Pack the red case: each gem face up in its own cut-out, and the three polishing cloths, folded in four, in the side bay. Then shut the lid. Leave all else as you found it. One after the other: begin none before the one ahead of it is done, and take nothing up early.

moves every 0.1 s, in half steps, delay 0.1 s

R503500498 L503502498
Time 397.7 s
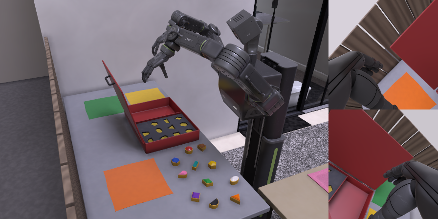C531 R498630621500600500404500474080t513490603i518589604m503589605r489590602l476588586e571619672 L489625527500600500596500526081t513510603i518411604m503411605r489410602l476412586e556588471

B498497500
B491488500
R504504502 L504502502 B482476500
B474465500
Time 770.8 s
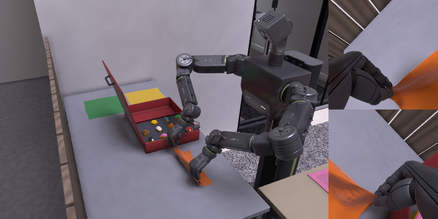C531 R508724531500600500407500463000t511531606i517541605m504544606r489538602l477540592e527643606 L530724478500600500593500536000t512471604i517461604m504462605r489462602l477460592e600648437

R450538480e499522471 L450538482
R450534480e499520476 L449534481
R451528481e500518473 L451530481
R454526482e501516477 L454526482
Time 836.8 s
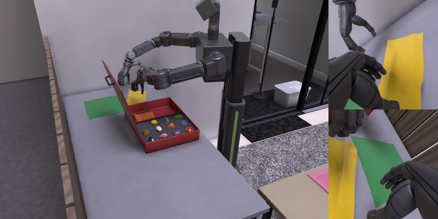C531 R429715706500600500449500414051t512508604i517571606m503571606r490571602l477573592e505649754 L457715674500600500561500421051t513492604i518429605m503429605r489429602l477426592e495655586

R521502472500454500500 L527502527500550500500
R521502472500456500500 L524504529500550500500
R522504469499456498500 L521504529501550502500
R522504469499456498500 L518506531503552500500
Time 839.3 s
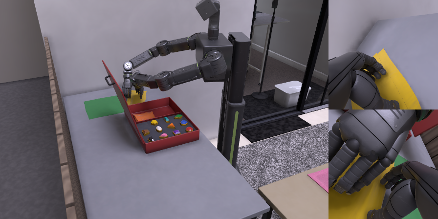C531 R436734695500600499497499400051t512508604i517571606m503571606r490571602l477573592e499663741 L457734693500600501497501400051t513492604i518429605m503429605r489429602l477426592e500671615

hold
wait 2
R502502499 L502502499
R502506499497500500500 L502506499
R502508499 L502508499
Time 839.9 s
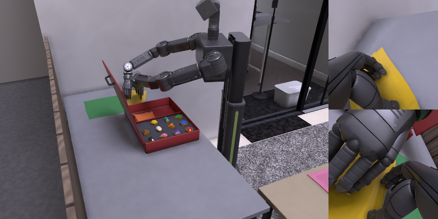C531 R436734695500600499497499400051t512508604i517571606m503571606r490571602l477573592e499664740 L457734693500600501497501400051t513492604i518429605m503429605r489429602l477426592e500671615

R502510499 L502510499
R502512499498500501500 L502512499
R503512498 L503512498
R503512498 L503512498
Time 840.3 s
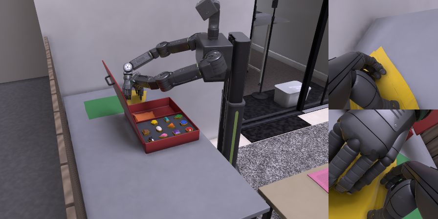C531 R436736695500600498497498400051t513508604i517571606m503571606r490571602l477573592e499665740 L457736693500600501497501400051t513492604i518429605m503429605r489429602l477426592e500672616

L503514498
L502512499
R500508500 Lt501500501
R500508500 L502510499
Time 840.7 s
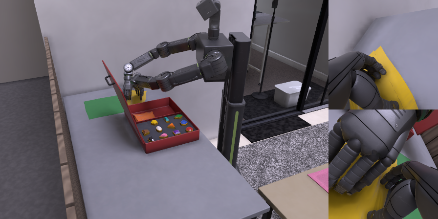C531 R436736695500600498497498400051t512507604i517571606m503571605r490571602l477573592e499665739 L457736693500600501497501400051t512493604i518429605m503429605r489429602l477426592e501672617

Lt501500501
Rm501501500 Lm501500501
hold
Rt500502501 Lt502500500
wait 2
Rt500502500
Rt500505500i500498500m499498500r500496500l500496500
Rt500511499i500495499m499497499r500495500l500495500 Lt501495500i500506500m500505500r500505500l500505500
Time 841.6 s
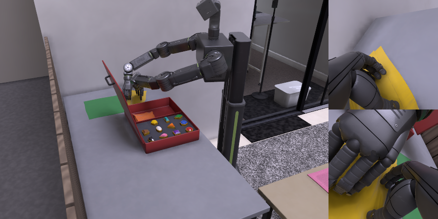C531 R436736695500600499497499400051t513507605i517571606m504571605r490571602l477573592e499665739 L457736693500600501497501400051t512493605i518429605m504429605r489429602l477426592e501672617

Rt501514498i500493499m500496499l500496499 Lt500495500
Rt501514498i500494499m500495499r500496500l500496499 Lm500505500r500505500l500504500
Rt501511499i500494500m500494500r500495500l500495500 Li500505500m500505500r500505500l500504500
Rt500508499i500495500m500494500r500494500l500495500 L502508499t501495500m500505500r500505500l500504500
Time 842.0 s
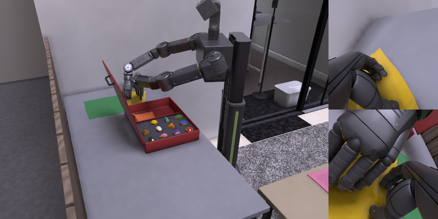C531 R436736695500600498497498400034t513519603i517564605m503566604r490565602l477566591e499665739 L457736693500600501497501400045t512492604i518435605m503434605r489434602l477432592e501672617

R502508499i500495500m500495500r500494500l500495500 Lt501499500i500504500m500505500r500505500l500504500
Rt500505500i500495500m500496500r500495500l500495500 L502510499i500504500m500504500r500505500l500504500
Rt500504500i500495500m500497500r500496500l500496500 Li500504500m500504500r500505500l500504500
R501510502t500504500i500495500m500497500r500496500l500496500 Li500504500m500504500r500505500l500504500
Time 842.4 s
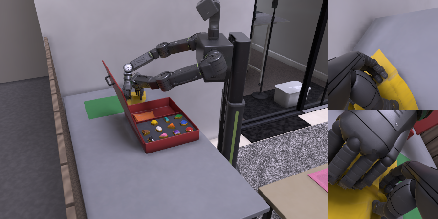C531 R436736695500600498497498400022t513525603i517560605m503560604r490558602l477560592e499666739 L457736693500600501497501400039t512492604i518440605m503440605r489441602l477437592e501672617

Rt500504499i500495499m500496500r500496500l500496500 Li500504500m500504500r500505500l500505500
Rt500504499i500495499 Li500504500m500504500r500505500l500505500
Rt500504499i500495499m500497500r500497500l500497500 Lm500504500r500505500l500505500
Li500504500m500504500r500505500l500505500
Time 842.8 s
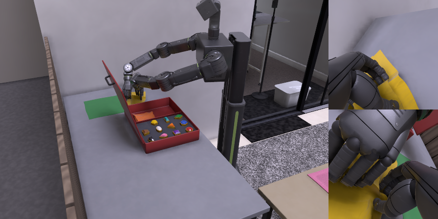C531 R436736695500600497497497400014t513528602i518556604m503555604r490553602l477555592e499666739 L457736693500600501497501400035t512492604i518444605m503445605r489447602l477443592e501672617

Rm500498500l500498500 Lm500504500r500505500l500505500
Rt500502500i500497500r500498500 Li500503500m500504500r500505500l500505500
R502510503i500497500m500499500l500498500 Li500503500m500504500r500505500l500506500
Rt500502500i500497500m500499500 Li500503500m500504500r500505500l500506500
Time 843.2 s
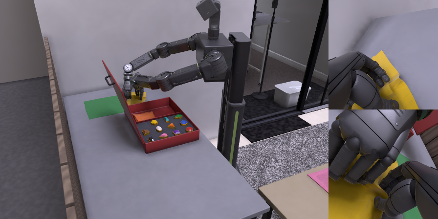C531 R436736695500600497497497400009t513531602i518553604m503553604r490551602l477553592e499666739 L457736693500600501497501400030t512492604i518448605m503449605r489453602l477450592e501672617

Rt500502500i500497500m500499500r500499500 Li500503500m500504500r500505500l500506500
Ri500497500m500499500r499499500l500499500 Li500503500m500504500r500506500l500506500
Rt500502500i500497500m500498500r499498500l500498500 Lm500504500r500505500l501506500
Ri500497500r500498500 Li500503501m500504501
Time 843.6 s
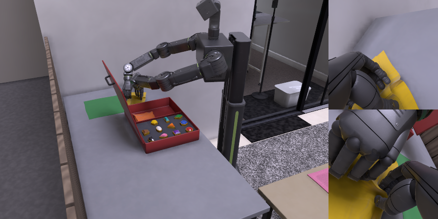C531 R436736695500600497497497400006t513533602i518551604m503552604r489550602l477551592e499666739 L457736693500600501497501400025t512491604i518453605m503454605r489459603l476457592e501672617

Rt500502499 Lm500504501
Rt500503499i500497499m500498500r500498500l500499500 Li500503500m500504500
Rl500499500 L502512496i500504500m500505500
R501510502i500497500 Li500503500
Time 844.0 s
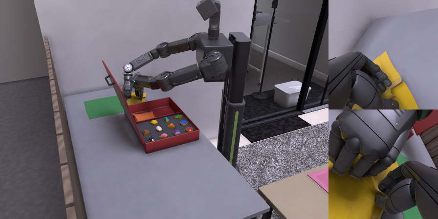C531 R436736695500600497497497400003t514534602i518550604m504549604r489547602l477549592e499666739 L457736693500600501497501400020t512491604i517458605m504459605r489462602l477460592e501672617

Rl500499500 Li500503499
Lt501487500i501500500m500499500
Rm500499500r500499500l500499500 Lt501483499i500501500m500500499
Rt500503499i500497499l500499500 Lt502480498i499503499m500502499
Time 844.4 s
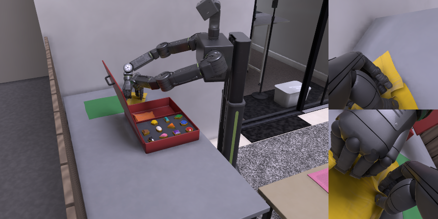C531 R436736695500600497497497400002t514534602i518549604m503549604r489547602l477548592e499666739 L457736693500600501497501400014t512488605i518461604m504462605r489462602l477460592e501672617

Rm500499500 Lt502482497i499505498
Rm500499500 Li500506498
Lt502488498i500505498
hold
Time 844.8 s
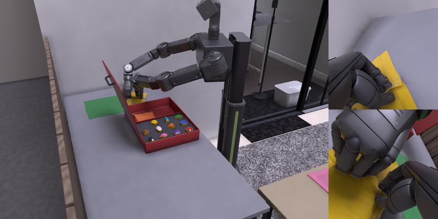C531 R436736695500600497497497400001t513534602i518548604m504548604r489546602l477547592e499666739 L457736693500600501497501400003t512478604i518462604m503462605r489462603l477461592e501672617

Lt501489498i499505498
hold
Rt500505499i499497500m500499500 Lt501487497i499506497m501503499
Rt501509497i499495499m500498500 L502510499t502482495i498508496m501505498
Rt501510496i499494498m500497499r500499500l500499500 L502508499t502482495
R501508502t501510496i500493498
Rt501510496r500499500l500499500
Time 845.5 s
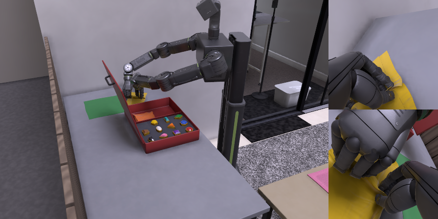C531 R436736695500600497497497400000t513535602i517547604m503547604r489545602l477547592e499666739 L457736693500600501497501400000t512476604i520463604m504462605r489462603l477461592e501672617

Rm500497499 Lt502482495
Rt501511496m500496499r500499500l500499500 L502508496
Lt502482494
R501506502r500499500 L502506496
Ri499492498r500499500l500499500
Ri499492497
Rt501511495m501496498r500499500
Rt501512495m501495498l501499500
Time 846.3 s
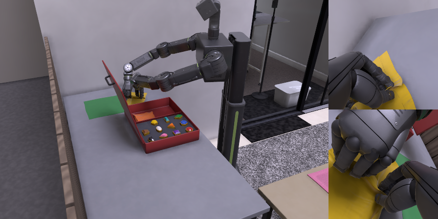C531 R436736695500600497497497400000t514536602i517547605m503547605r489543602l476545592e499666739 L457736693500600501497501400000t513475604i520463604m504462605r489461603l477460592e500672616

hold
hold
hold
R503500500 L500502497
R503494500 L500494497
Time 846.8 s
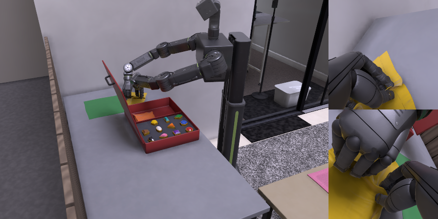C531 R436736695500600498497498400000t514536602i517547605m504547605r489543602l477544592e499666739 L457736693500600501497501400000t513475604i520463604m504462605r489461603l477460592e500672616

R503486500 L502486499
R502476499 L503478498
R502466499 L503468498
R503460500 L503462498
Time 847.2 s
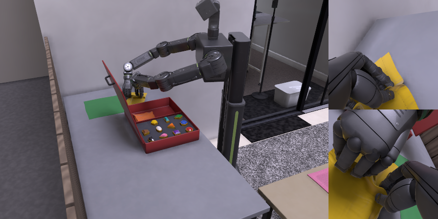C531 R436733695500600498497498400000t514536602i517547605m504546605r489543602l477544592e499664741 L457733693500600501497501400000t512475604i520463604m504462605r489461603l477460592e499671615

R503456500 L502454499
R504454499 L502452499
R502464499 L502462499
R503478498
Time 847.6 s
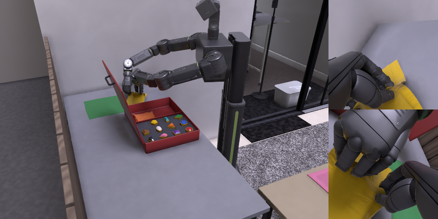C531 R436726695500600498497498400000t514536602i517547605m504546605r489543602l477544592e500660744 L457726693500600501497501400000t512475604i520463604m504462605r489461603l477461592e498667612

hold
hold
hold
hold
R502480499 L502480499
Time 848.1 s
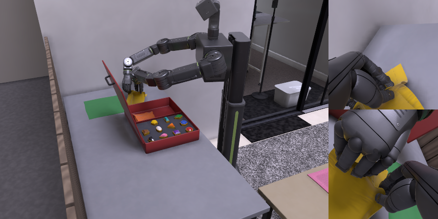C531 R436725695500600498497498400000t514536602i517547605m504546605r489543602l477544592e500660744 L457725693500600501497501400000t512475604i520463604m504462606r489461603l477461592e498667612

R502458499 L502458499
R503440498500498500500e501464514 L503440498500498500500
R505432496 L505434496
R505430496 L505430496e486454481
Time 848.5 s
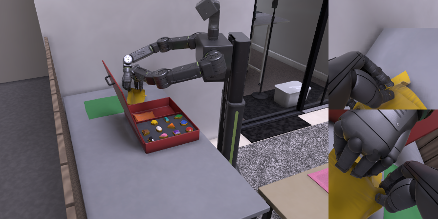C531 R436718695500600498498498400000t514536602i517547605m504546605r489543602l477544592e500656746 L457717693500600501498501400000t512475604i520463604m504462606r489461603l477461592e496663610

R506430495500496500500 L506430498502496499500
R506432495500496500500 L506430498
R509430496500494500500 L509432498500494500500
R516430491500492500500 L516430495500492500500
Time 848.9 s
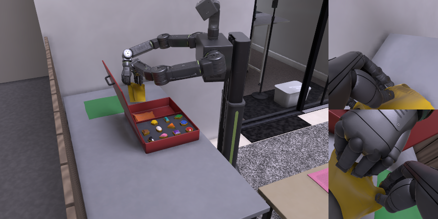C531 R437707695500600498500498400000t514536602i517547605m504546605r489543602l477544592e501651749 L457707693500600501500501400000t512475604i520463604m504462606r489461603l477461592e494657607

R522428486500488500500e502464509 L525428494500488500500
R536426478500482500500e503464510 L537426490500482500500
R549426472499476498500e507460512 L548426487499478498500
R560432463499472498500e506466511 L560432483500474497500
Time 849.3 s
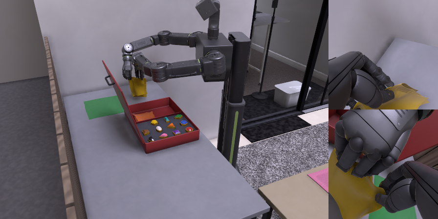C531 R440697693500600498506498400000t514536602i517547605m504546605r489543602l477544592e501647750 L461697692500600501506501400000t512475604i520463604m504462606r489461603l477461592e493651603

R566438459500472497500 L566440479500472497500
R572450452502472499500 L569452472502472499500
R572462447502474499500 L571462465500474500500
R577470439500474500500 L572470457500476500500e509450441
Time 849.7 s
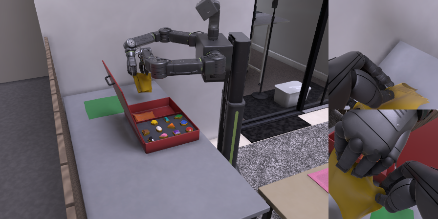C531 R451687686500600498522498402000t514536602i517547605m504546605r489543602l477544592e503641752 L472687689500600501522501403000t512475604i520464604m504462606r489461603l477461592e493641593

R579478429499476498500 L577476446499476498500e511458437
R585484420499476498500 L580482436499476498500e515466432
R586488417499478498500 L582488432499478498500e517474435
R567494436499482498500 L562496447e514486448
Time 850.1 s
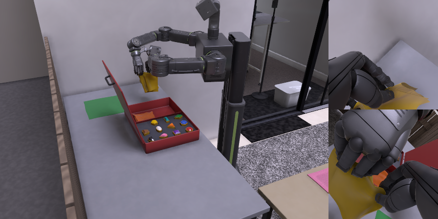C531 R461684676500600498532498405000t514536602i517547605m504546605r489543602l477544592e502640752 L481684682499600501533501406000t512475604i520464604m504462606r489461603l477461592e494636586

Le509490468
L517500485499496498500
R508502494
hold
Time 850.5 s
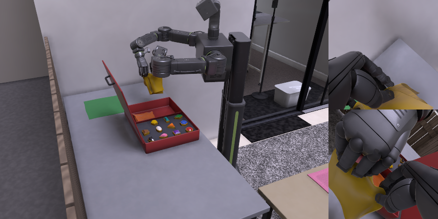C531 R468683670501600498538498408000t514536602i517547605m504546605r489543602l477544592e501640750 L487683676500600501538501408000t512475604i520464603m504462606r489461603l477461592e496634579

hold
hold
hold
hold
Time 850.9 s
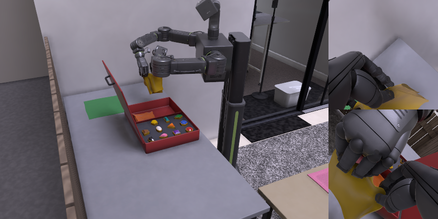C531 R468683670501600498538497408000t514536602i517547605m504546605r489543602l477544592e501640750 L488683676500600501538501408000t512475604i520464603m504462606r489461603l477461592e496634579

hold
hold
hold
hold
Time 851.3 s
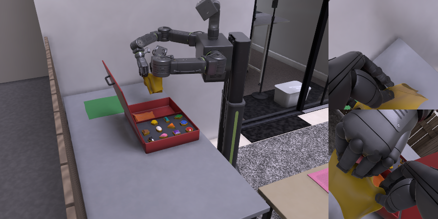C531 R468683670501600498538497408000t514536602i517547605m504546605r489543602l477544592e501640750 L488683676500600501538501408000t512475604i520464603m504462606r489461603l477461592e496634579

hold
hold
hold
hold
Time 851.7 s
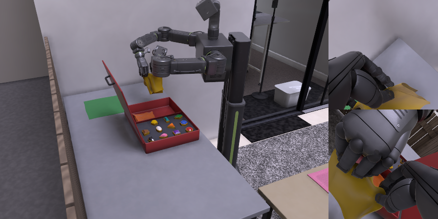C531 R468683670501600498538497408000t514536602i517547605m504546605r489543602l477544592e501640750 L488683676500600501538501408000t512475604i520464603m504462606r489461603l477461592e496634579

hold
hold
hold
hold
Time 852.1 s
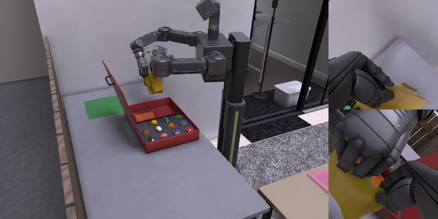C531 R468683670501600498538497408000t514536602i517547605m504546605r489543602l477544592e501640750 L488683676500600501538501408000t512475604i520464603m504462606r489461603l477461592e496634579

hold
hold
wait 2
R503520498 L505520496
R505538494 L506538495
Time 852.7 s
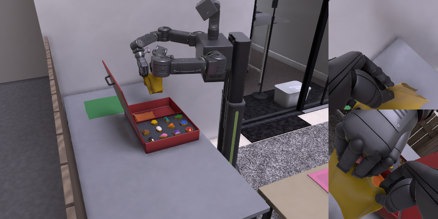C531 R468683670501600498538497408000t514536602i517547605m504546605r489543602l477544592e501640750 L488683676500600501538501408000t512475604i520464603m504462606r489461603l477461592e496634579

R509554488 L510554490
R511558484 L512558486
R513558481 L514558482
R515554479 L515554477
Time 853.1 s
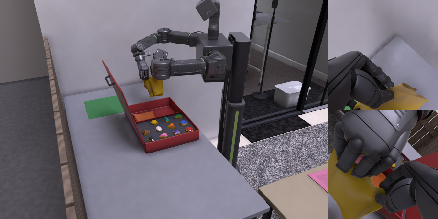C531 R469691668502600498538497408000t514536602i517547605m504546605r489543602l477544592e500644749 L489691675500600501538501408000t512475604i520464603m504462606r489461603l477461592e496639578

R517550473e491516484 L516550471
R519544466e490510483 L518546464
R521542457 L522542459
R523540453 L523540453
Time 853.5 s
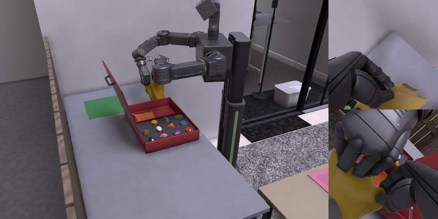C531 R471698664502600498538497408000t514536602i517547605m504546605r489543602l477544592e499646746 L491698671500600501538501408000t512475604i520464603m504462606r489461603l477461592e497644573

R523538451 L524538452
R523536451 L523536451
R522532449 L523534451
R523530451 L523532451e526512454
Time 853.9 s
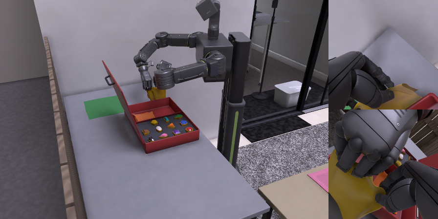C531 R474704657502600498538498408000t514536602i517547605m504546605r489543602l477544592e496649742 L494704663500600501538501408000t512475604i520464603m504462606r489461603l477461592e501648566

R524528448 L524530448e527506453
R524528448 L525528447
R524530448 L525528447
R525530447 L525530447
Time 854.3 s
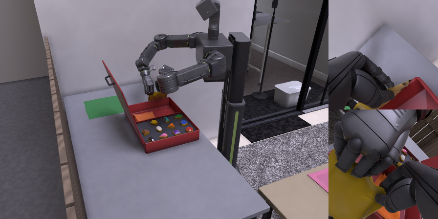C531 R478708649502600498538498408000t514536602i517547605m504546605r489543602l477544592e494651736 L497708655500600501538501408000t512475604i520464603m504462606r489461603l477461592e505649559

R524532445e485510456 L522532446
R524534445 L524536445
R523536443 L524538445
R524540445 L526540444
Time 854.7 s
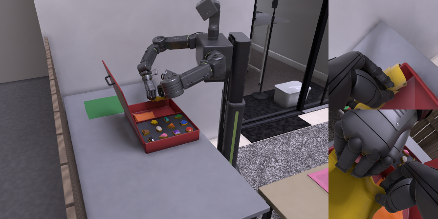C531 R481713641502600498538498408000t514536602i517547605m504546605r489543602l477544592e492653729 L500713647500600501538501408000t512475604i520464603m504462606r489461603l477461592e511652551

R524540445 L524542445
R524542448 L522542446
R520540450 L523540451
R520540453 L520540453
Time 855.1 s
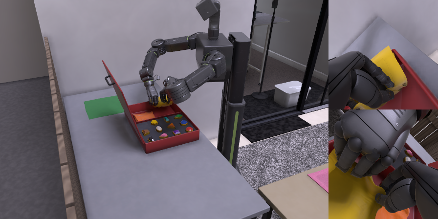C531 R484719632502600498538498408000t514536602i517547605m504546605r489543602l477544592e490657721 L504719639500600501538501408000t512475604i520464603m504462606r489461603l477461592e519654544

R520538456 L520538456
R519536459e498514460 L519536459
R519534461 L519536461
R516532464 L517534463
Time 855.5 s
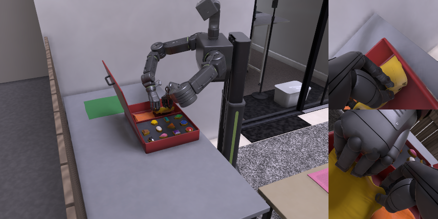C531 R487725625502600498538497408000t514536602i517547605m504546605r489543602l477544592e490660715 L506724632500600501538501408000t512475604i520464603m504462606r489461603l477461592e525656540

R515532467 L515534467
R513530471 L515532469
R512524479
L507514490
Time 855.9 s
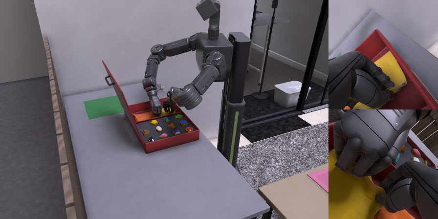C531 R489729620502600498538498408000t514536602i517547605m504546605r489543602l477544592e490663710 L509729626500600501538501408000t512475604i520464603m504462606r489461603l477461592e530657537

hold
hold
hold
hold
